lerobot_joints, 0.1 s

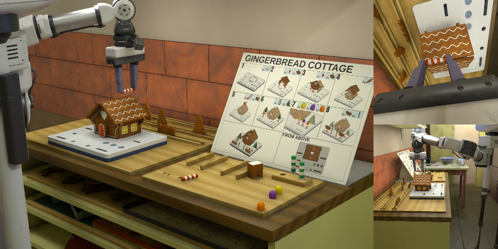R joints -58 106 77 99 72 100 55, 725 45 1022, 0 0 -100, -99 17 0, 42. Torso joints 587. Base. Camera -602 -1051 1360, 80 54 -26, 55 -83 -2
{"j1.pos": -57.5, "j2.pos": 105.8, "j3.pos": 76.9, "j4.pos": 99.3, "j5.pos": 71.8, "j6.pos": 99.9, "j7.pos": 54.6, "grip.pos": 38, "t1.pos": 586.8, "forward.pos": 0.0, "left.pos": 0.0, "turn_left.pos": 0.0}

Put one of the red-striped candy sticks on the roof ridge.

{"j1.pos": -57.6, "j2.pos": 105.3, "j3.pos": 77.8, "j4.pos": 96.9, "j5.pos": 73.3, "j6.pos": 99.9, "j7.pos": 57.5, "grip.pos": 30, "t1.pos": 586.8, "forward.pos": 0.0, "left.pos": 0.0, "turn_left.pos": 0.0}
